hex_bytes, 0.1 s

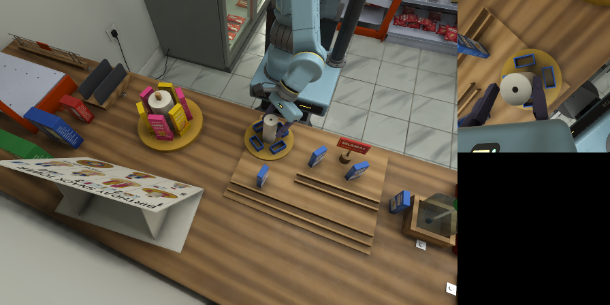R 69 654 472, -51 81 -29, -49 0 87, 60. Base. Camera 1604, -6 87 48, 100 7 0

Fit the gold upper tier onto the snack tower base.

80080180080E8017EBB76800800800
